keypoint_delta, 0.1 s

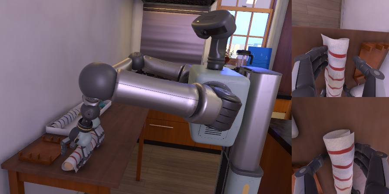R -239 523 966, 1 100 0, 99 -1 -14, 74, tips 0 -47 145, 23 45 147, 0 45 147, -23 44 147. L -267 508 789, -31 95 5, -94 -32 14, 66, tips 0 43 145, 23 -41 146, 0 -41 147, -23 -41 147. Base. Camera 545, 2 27 96, 100 -8 0

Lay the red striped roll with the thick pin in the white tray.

R500501500504499499495499501t500501500i500496500m500496500r500498500 L490502500509509500521501498t500500500i500501500m500500500r500500500 B500500500
